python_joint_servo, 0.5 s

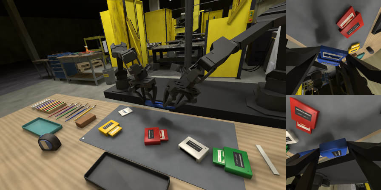R joints 47 42 46 15 87 -112, 401 -20 964, -13 25 -96, -36 -91 -19, 59. L joints 40 16 96 34 42 -105, 406 79 961, 13 -60 -79, 78 -43 45, 56. Camera 830 245 1232, -74 -51 -43, -51 85 -13
right.servo_j([0.827, 0.724, 0.799, 0.266, 1.521, -1.960])
right.gripper.move(0.059)
left.servo_j([0.701, 0.278, 1.670, 0.590, 0.738, -1.838])
left.gripper.move(0.056)

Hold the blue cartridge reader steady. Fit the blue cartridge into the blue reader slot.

right.servo_j([0.816, 0.728, 0.799, 0.261, 1.523, -1.980])
right.gripper.move(0.049)
left.servo_j([0.711, 0.291, 1.658, 0.569, 0.713, -1.809])
left.gripper.move(0.046)
